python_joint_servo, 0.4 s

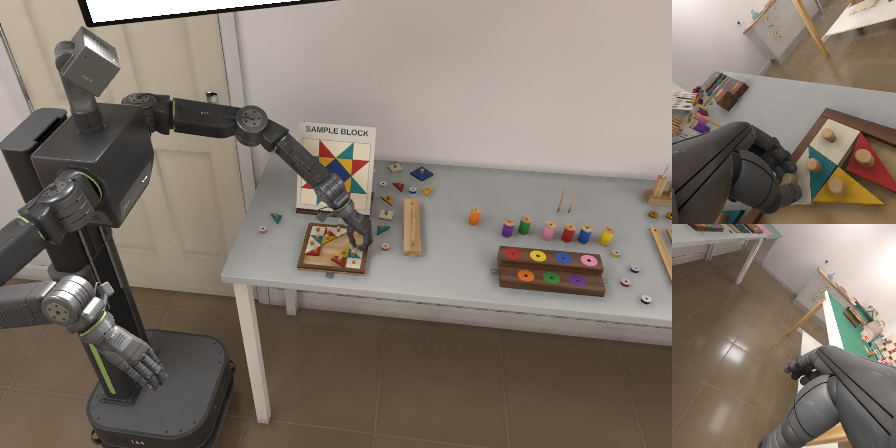R joints 102 114 -88 118 -98 68 -164, 357 -522 253, 0 0 -100, 98 -21 0, 81, tips 13 -10 103, 18 89 104, 3 90 105, -11 90 102, -24 88 86. L joints 82 17 -116 48 86 -29 27, 705 136 29, 0 0 -100, -97 26 0, 11, tips 12 -27 105, 20 -50 105, 6 -50 105, -8 -35 50, -18 -34 46. Torso joints 772. Base. Camera 845 -1132 1200, -12 75 -65, 99 15 -1
right.servo_j([1.789, 1.994, -1.544, 2.054, -1.718, 1.189, -2.859])
right.gripper.move(0.081)
right.move_thumb(0.013, -0.010, 0.103)
right.move_index(0.018, 0.089, 0.104)
right.move_middle(0.003, 0.090, 0.105)
right.move_ring(-0.011, 0.090, 0.102)
right.move_little(-0.024, 0.088, 0.086)
left.servo_j([1.432, 0.305, -2.024, 0.833, 1.509, -0.503, 0.465])
left.gripper.move(0.011)
left.move_thumb(0.012, -0.027, 0.105)
left.move_index(0.020, -0.050, 0.105)
left.move_middle(0.006, -0.050, 0.105)
left.move_ring(-0.008, -0.035, 0.050)
left.move_little(-0.018, -0.034, 0.046)
torso.move(0.772)
base.move(0.000, 0.000, 0.000)

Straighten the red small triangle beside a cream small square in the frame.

left.servo_j([1.443, 0.313, -2.027, 0.852, 1.503, -0.508, 0.477])
left.gripper.move(0.016)
left.move_thumb(0.013, -0.025, 0.105)
left.move_index(0.020, -0.051, 0.105)
left.move_middle(0.006, -0.053, 0.105)
